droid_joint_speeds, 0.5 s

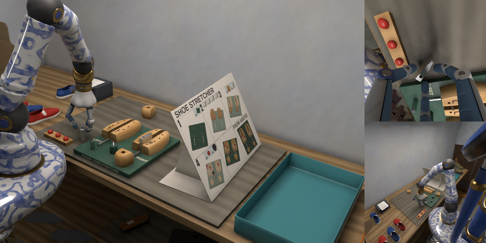R joints 48 21 59 133 -22 41 70, 368 38 70, -6 6 -100, 72 -69 -8, 42, tips 0 -29 146, 24 14 146, -26 15 146. Torso joints 521. Base. Camera -500 -1003 754, 74 50 -45, 57 -82 3

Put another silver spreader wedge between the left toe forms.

[-0.03, 0.03, -0.03, 0.01, -0.04, -0.02, 0.04, 0.73, 0.000, 0.000, 0.003, 0.004, 0.003, 0.003, -0.003, 0.002, 0.003, 0.000, 0.000, 0.000, 0.000]
